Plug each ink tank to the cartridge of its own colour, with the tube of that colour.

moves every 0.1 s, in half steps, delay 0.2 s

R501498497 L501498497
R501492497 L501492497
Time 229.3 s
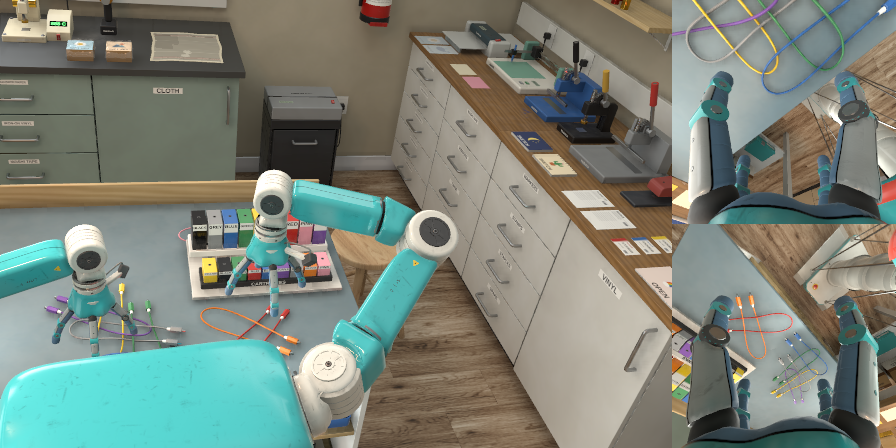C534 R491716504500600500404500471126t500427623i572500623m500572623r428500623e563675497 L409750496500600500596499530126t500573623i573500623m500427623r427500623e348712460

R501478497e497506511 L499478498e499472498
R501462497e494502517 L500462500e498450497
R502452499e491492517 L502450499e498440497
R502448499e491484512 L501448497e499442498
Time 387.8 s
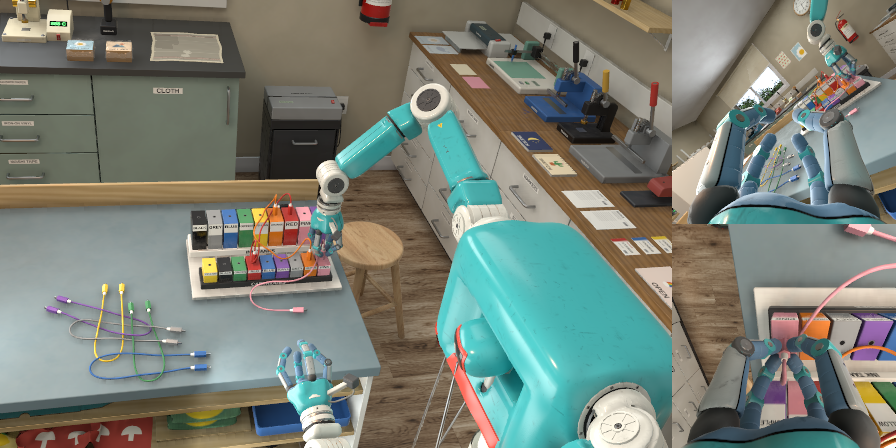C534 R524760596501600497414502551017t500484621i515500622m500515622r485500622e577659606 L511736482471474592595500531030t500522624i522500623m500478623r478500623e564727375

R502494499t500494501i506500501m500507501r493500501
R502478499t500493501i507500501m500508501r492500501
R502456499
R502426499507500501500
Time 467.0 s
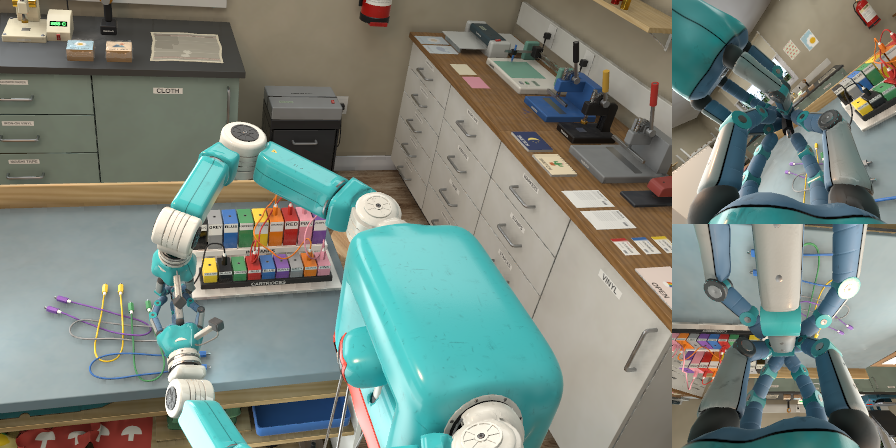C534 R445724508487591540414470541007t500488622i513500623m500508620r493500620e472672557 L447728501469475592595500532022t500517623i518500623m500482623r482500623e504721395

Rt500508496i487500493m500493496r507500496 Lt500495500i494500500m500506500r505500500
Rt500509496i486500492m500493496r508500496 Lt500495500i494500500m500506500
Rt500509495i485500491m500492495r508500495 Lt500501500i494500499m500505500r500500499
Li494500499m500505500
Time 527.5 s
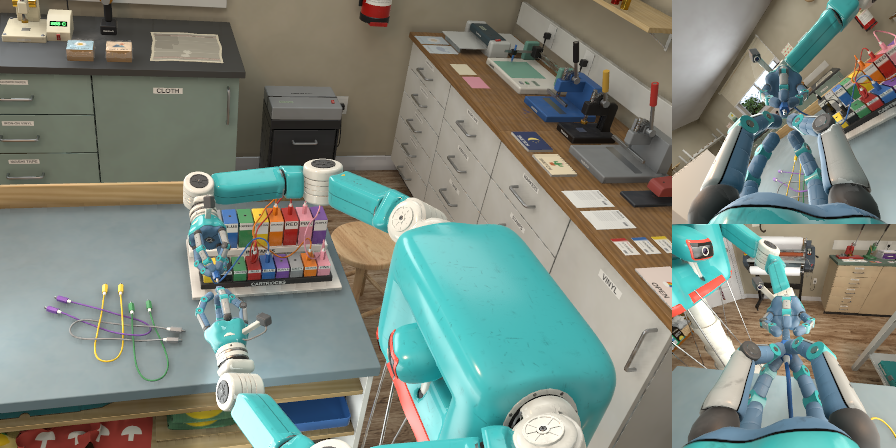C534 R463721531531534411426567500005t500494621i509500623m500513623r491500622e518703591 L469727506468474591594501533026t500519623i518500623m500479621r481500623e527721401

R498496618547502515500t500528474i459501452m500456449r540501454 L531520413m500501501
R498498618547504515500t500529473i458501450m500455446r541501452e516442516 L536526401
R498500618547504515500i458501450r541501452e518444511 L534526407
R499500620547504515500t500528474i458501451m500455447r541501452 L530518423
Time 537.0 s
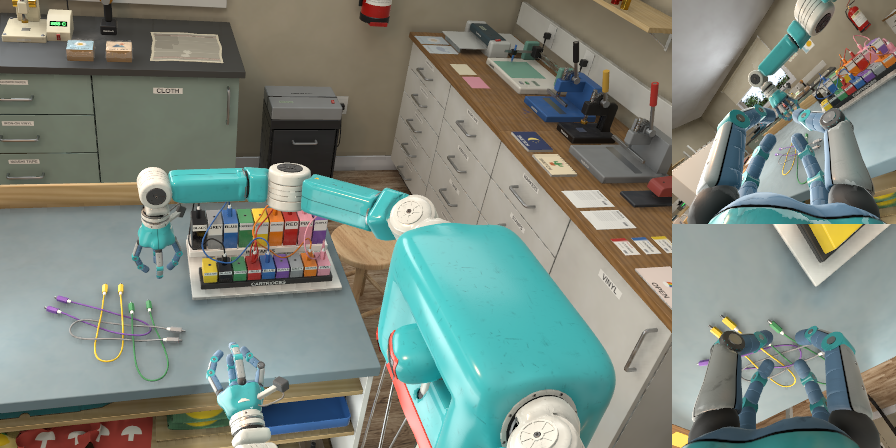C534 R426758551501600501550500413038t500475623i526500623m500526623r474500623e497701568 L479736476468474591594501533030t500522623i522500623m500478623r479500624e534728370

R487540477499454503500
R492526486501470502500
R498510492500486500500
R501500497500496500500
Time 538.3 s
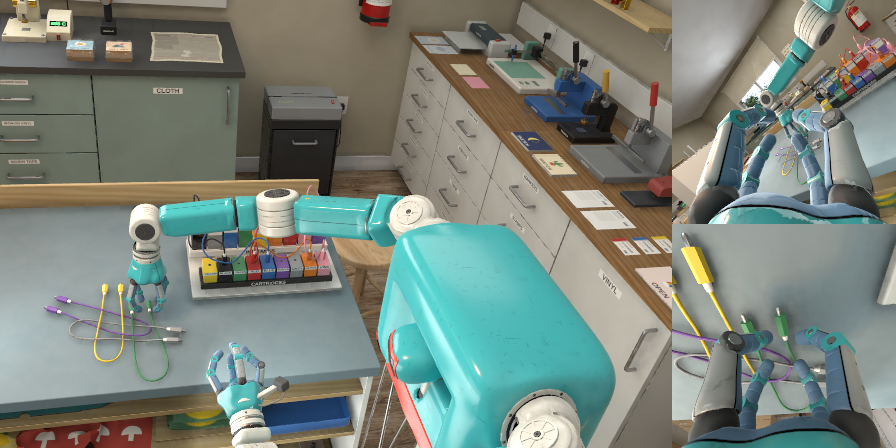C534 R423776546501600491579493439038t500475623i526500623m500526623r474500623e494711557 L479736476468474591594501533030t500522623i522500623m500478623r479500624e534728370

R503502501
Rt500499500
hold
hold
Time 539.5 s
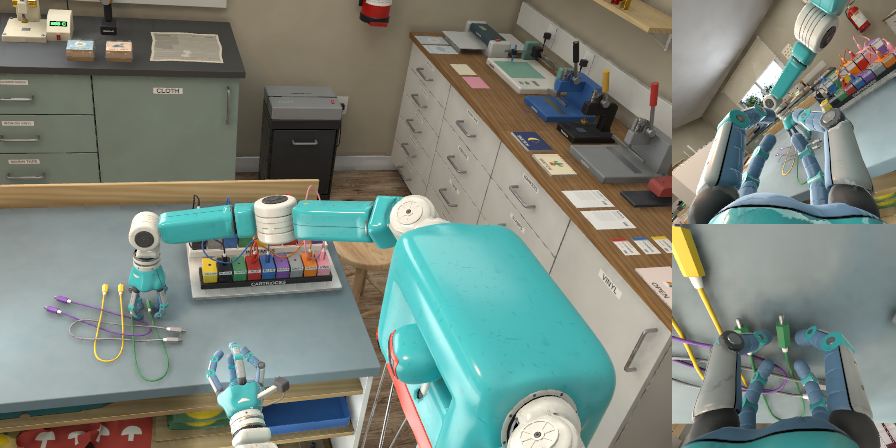C534 R423779546502600491585494447039t500474623i525500623m500526623r474500623e494711555 L479736476468474591594501533030t500522623i522500623m500478623r479500624e534728370

Rt500512500i488500500m500488500r512500500
Rt500513500i488500500m500488500
Rt500504499i496500499m500496499r503500499
Rt500506497i490500496m500490496r509500496
Rt500510495i485500492m500486492r514500493
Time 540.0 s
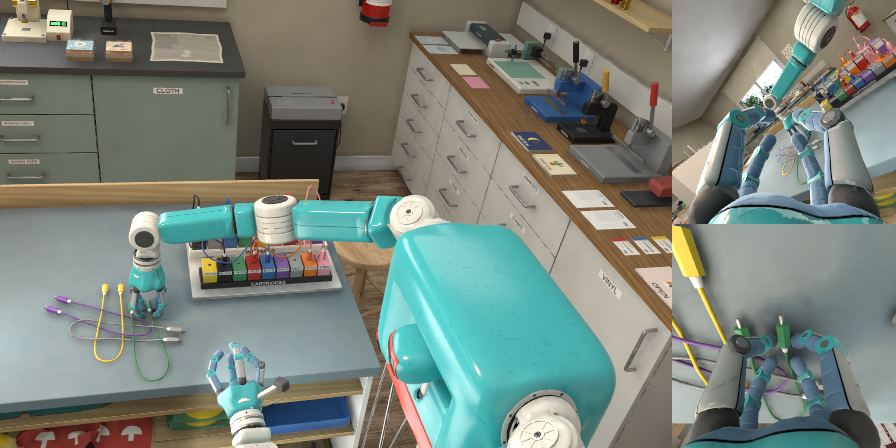C534 R423779546502600491585493447018t500484624i517500624m500516623r484500623e494711555 L479736476468474591594501533030t500522623i522500623m500478623r479500624e534728370

R502498499t500511495i484500492m500485492r515500493
Ri485500492
Rt500510495
hold
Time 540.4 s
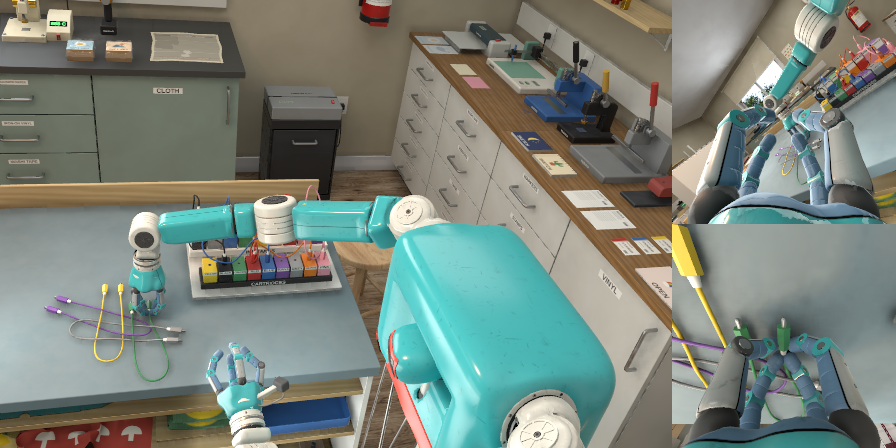C534 R424779546502600491585493447010t500485622i514500622m500508619r491500620e494711555 L479736476468474591594501533030t500522623i522500623m500478623r479500624e534728370

hold
R503474501
R504450500500502500500e505474529
R513426499503512501500
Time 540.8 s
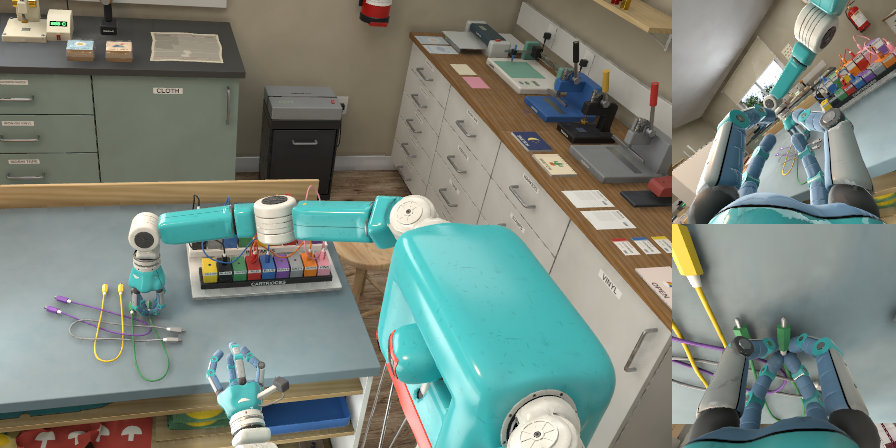C534 R424778546502600491585493447010t500485622i514500622m500508620r491500619e494711556 L479736476468474591594501533030t500522623i522500623m500478623r479500624e534728370

R529410498503526498500
R546410497503542498500
R561418493505554497500
R567422492505560497500
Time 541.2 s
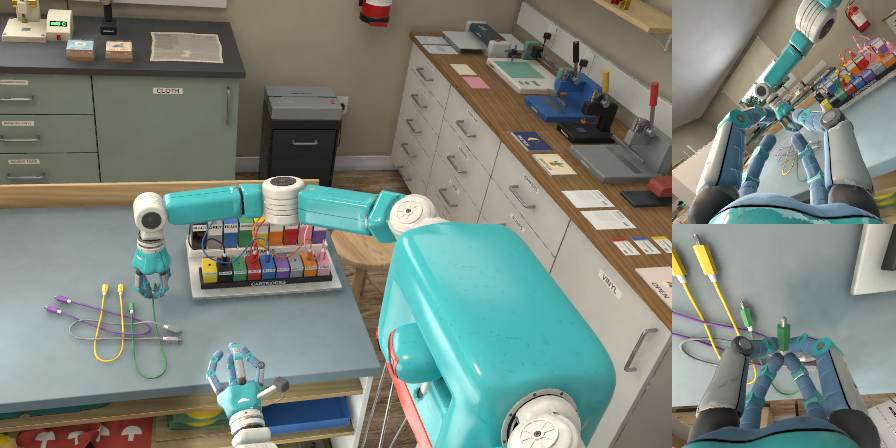C534 R429761546501600493574494432010t500485622i514500622m500508620r491500619e498703569 L479736476468474591594501533030t500522623i522500623m500478623r479500624e534727370

R566422490506562499500
R563422489506562499500
R560420489504562500500
R548418487503562505500
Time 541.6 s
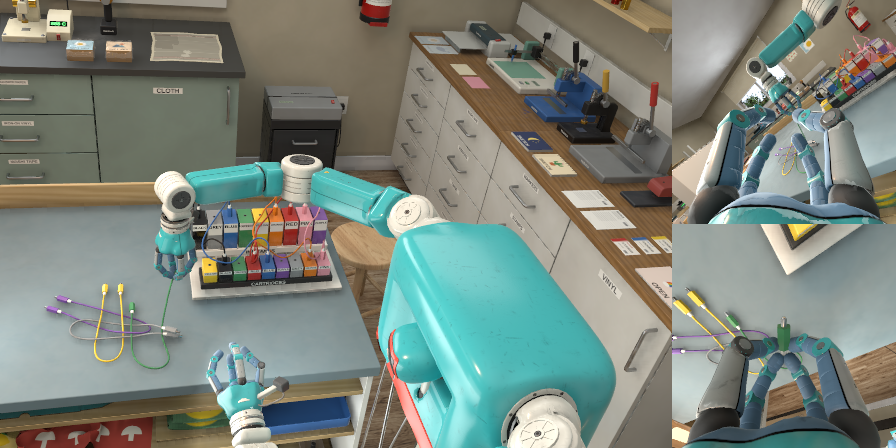C534 R444742544499600498531498405010t500485622i514500622m500508620r491500619e506696581 L479736476468474591594501533030t500522623i522500623m500478623r479500624e534727370

R534416483500560509500
R520414479496560514500
R509412476494558517500
R501412474493558520500
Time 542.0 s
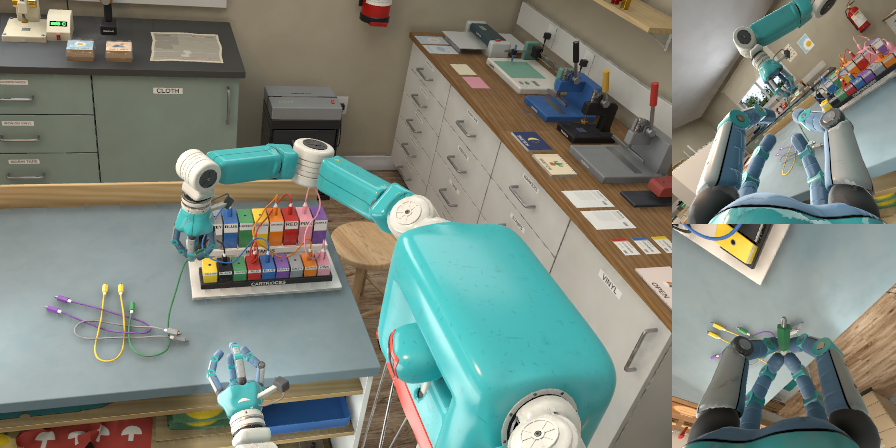C534 R450726540492600500492499400010t500485622i514500622m500508620r491500619e510689586 L479736476468474591594501533030t500522623i522500623m500478623r479500624e534727370

R497412474491558521500e492464491
R495410471487558521500
R496412472485556522500
R496410472482554522500e493462488
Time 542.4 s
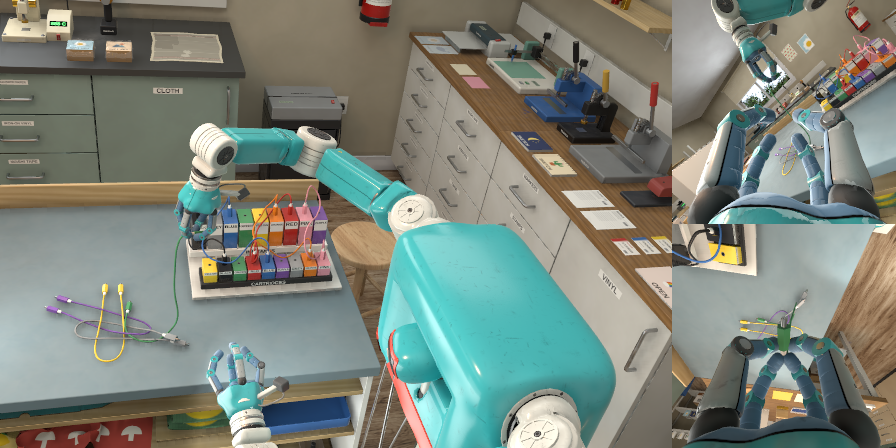C534 R449705534474597499447485416010t500485622i514500622m500508620r491500619e508681584 L479736476468474591594501533030t500522623i522500623m500478623r479500624e534728370

R494410473481554523500e496456489
R496410477478554522500e495462487
R497412479475552521500e497460486
R497410483473552522500e500458488
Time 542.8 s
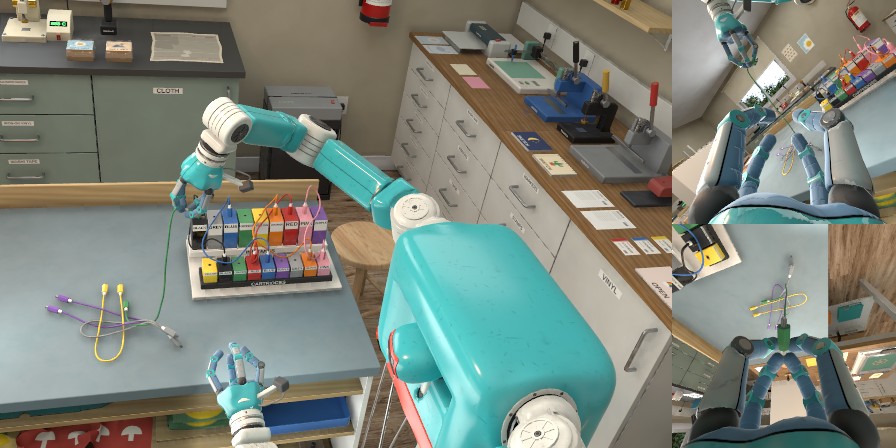C534 R447686528458591499423464447010t500485622i514500622m500508620r491500619e507673581 L479736476468474591594501533030t500522623i522500623m500478623r479500624e534727370

R498408488472550523500e500462488
R498406492469548522500e500468488
R500406496466548521500e506462490
R498408497464546522500e508460491
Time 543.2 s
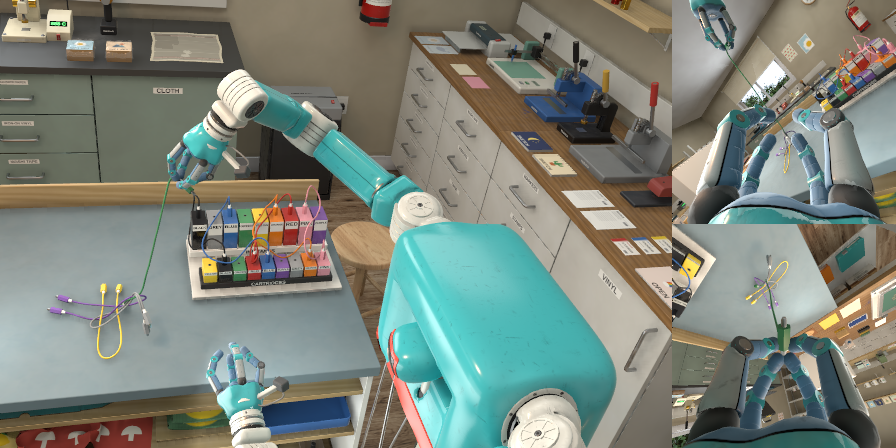C534 R446668526445583498418445482010t500485622i514500622m500508620r491500619e507665578 L479736476468474591594501533030t500522623i522500623m500478623r479500624e534727370

R498408497464544522500
R501412497463540521500
R501420497464536518500
R499436498471528514500
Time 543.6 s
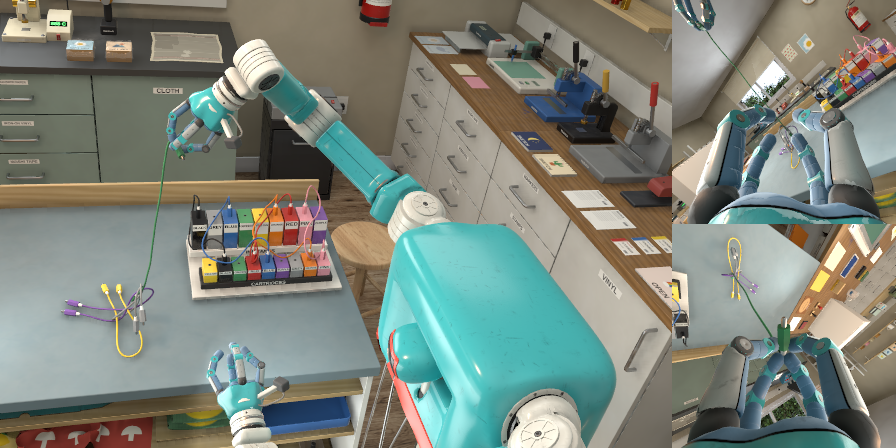C534 R445649525432573497429434525009t500485622i514500622m500508620r491500619e507657575 L479736476468474591594501533030t500522623i522500623m500478623r479500624e534727370

R501456497481518511500
R502476499
R503490501497502502500
hold
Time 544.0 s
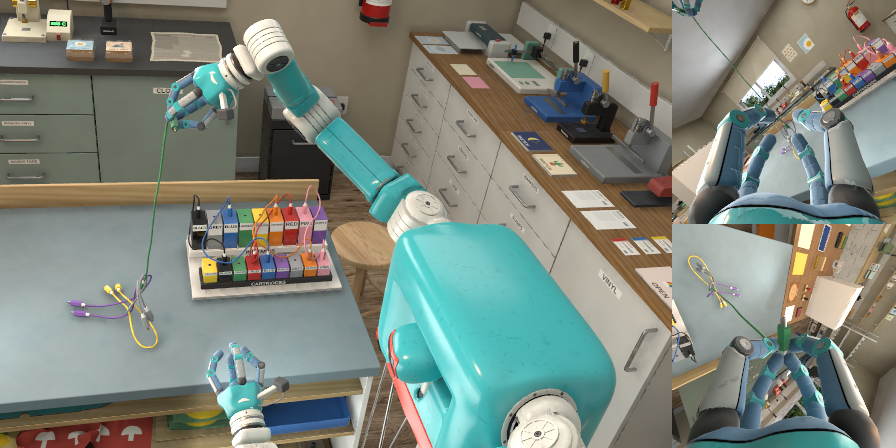C534 R445639524426567497439435545009t500485622i514500622m500508620r491500619e506654573 L479736476468474591594501533030t500522623i522500623m500478623r479500624e534727370

hold
hold
hold
hold
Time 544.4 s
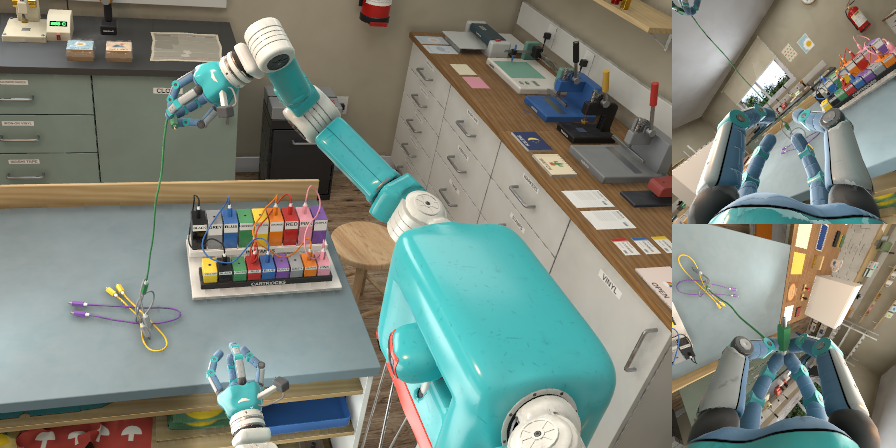C534 R445639524426567497439435545009t500485622i514500622m500508620r491500619e507654573 L479736476468474591594501533030t500522623i522500623m500478623r479500624e534727370

hold
hold
hold
hold
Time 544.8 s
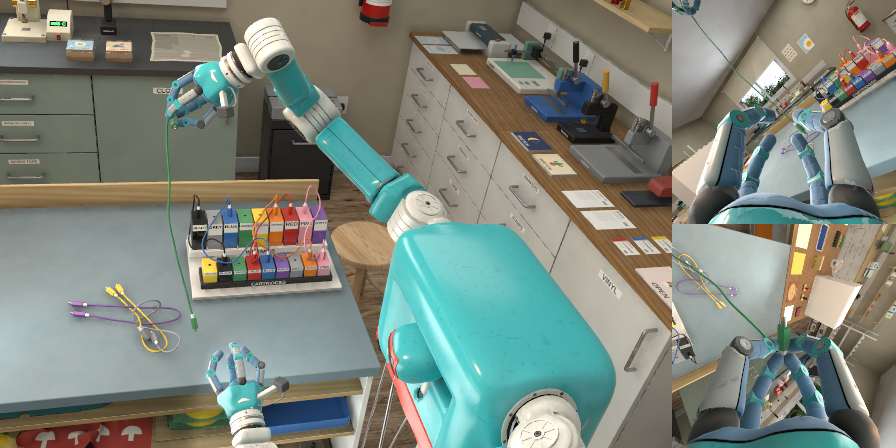C534 R445639524426567497439435545009t500485622i514500622m500508620r491500619e507654573 L479736476468474591594501533030t500522623i522500623m500478623r479500624e534727370

hold
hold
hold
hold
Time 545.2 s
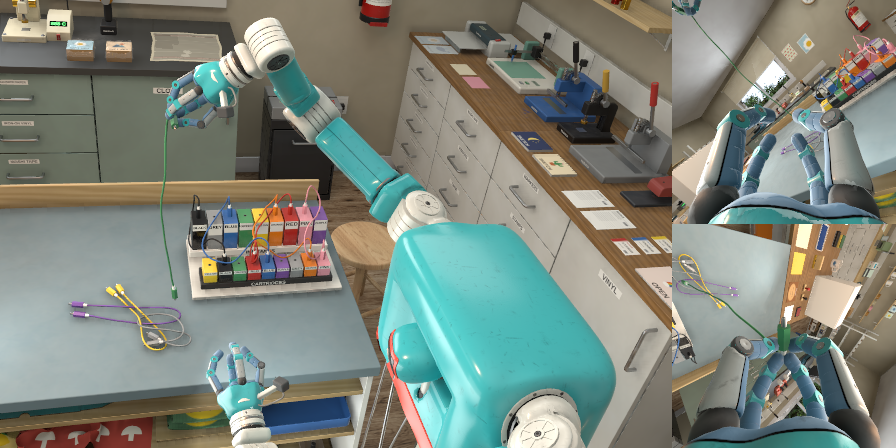C534 R445639524426567497439435545009t500485622i514500622m500508620r491500619e507654573 L479736476468474591594501533030t500522623i522500623m500478623r479500624e534727370

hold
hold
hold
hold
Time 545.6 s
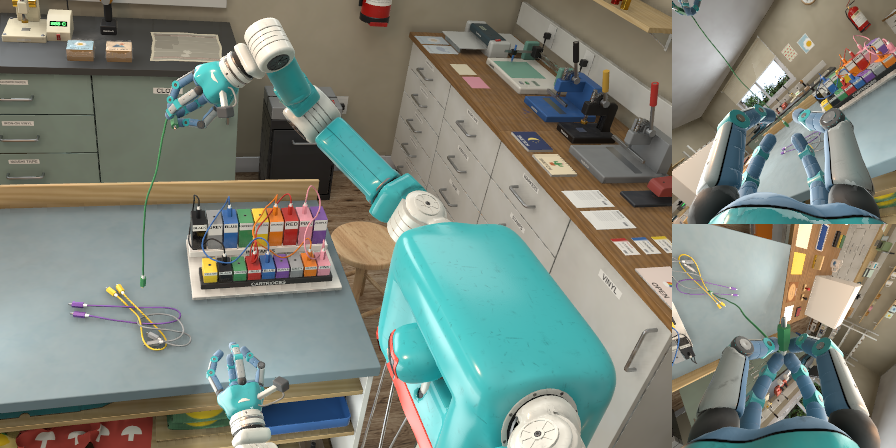C534 R445639524426567497439435545009t500485622i514500622m500508620r491500619e507654573 L479736476468474591594501533030t500522623i522500623m500478623r479500624e534727370

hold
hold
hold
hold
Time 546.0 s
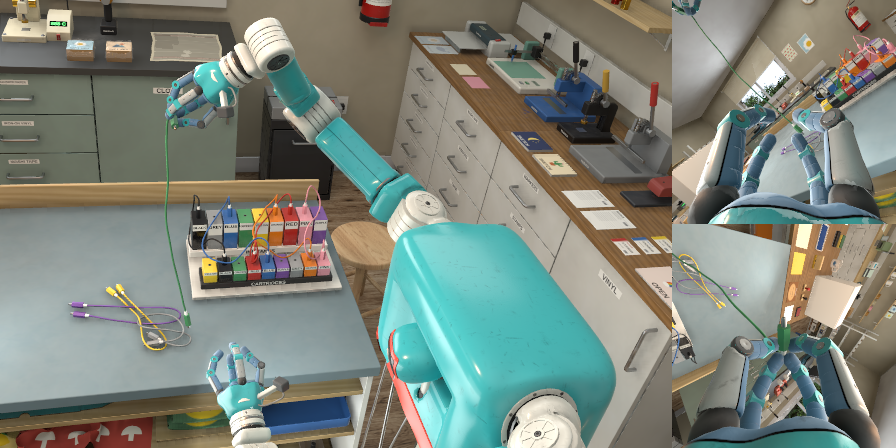C534 R445639524426567497439435545009t500485622i514500622m500508620r491500619e507654573 L479736476468474591594501533030t500522623i522500623m500478623r479500624e534727370

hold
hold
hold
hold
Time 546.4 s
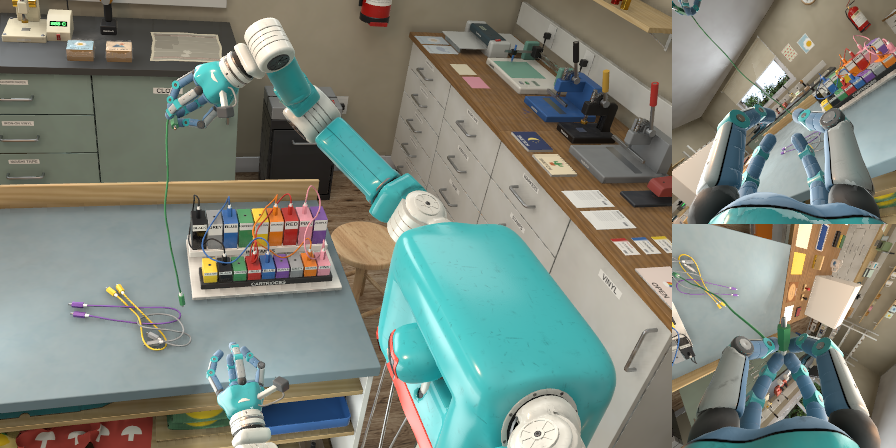C534 R445639524426567497439435545009t500485622i514500622m500508620r491500619e507654573 L479736476468474591594501533030t500522623i522500623m500478623r479500624e534727370

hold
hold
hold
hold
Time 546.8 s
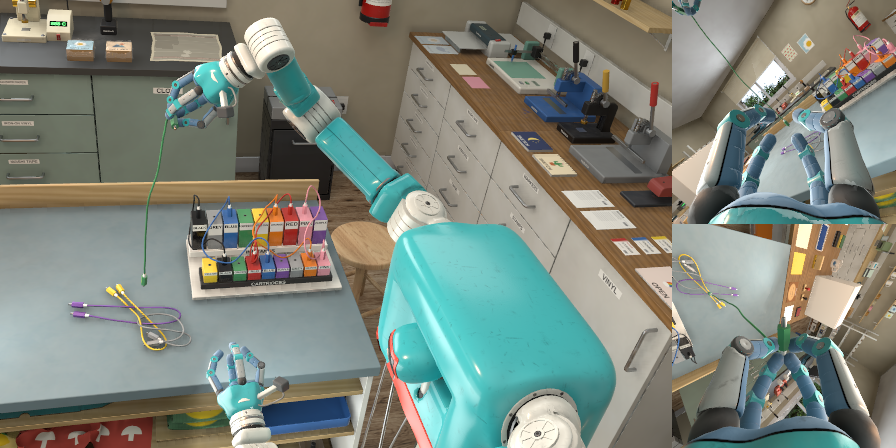C534 R445639524426567497439435545009t500485622i514500622m500508620r492500619e507654573 L479736476468474591594501533030t500522623i522500623m500478623r479500624e534727370

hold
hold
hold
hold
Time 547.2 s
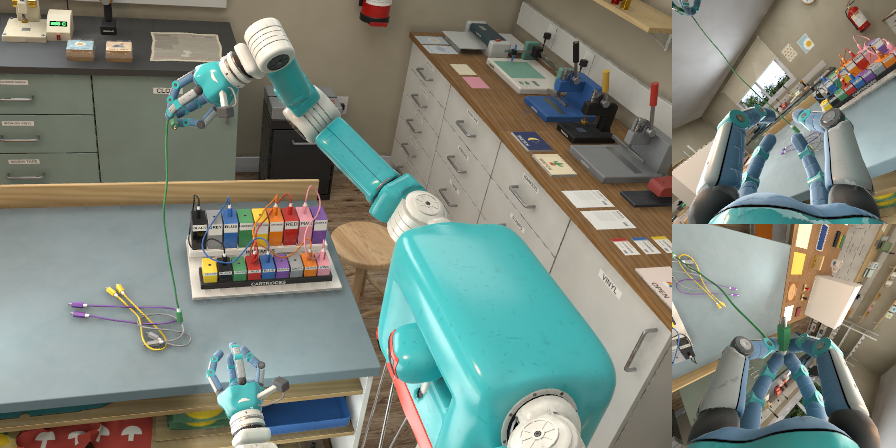C534 R445639524426567497439435545009t500485622i514500622m500508620r492500619e507654573 L479736476468474591594501533030t500522623i522500623m500478623r479500624e534727370

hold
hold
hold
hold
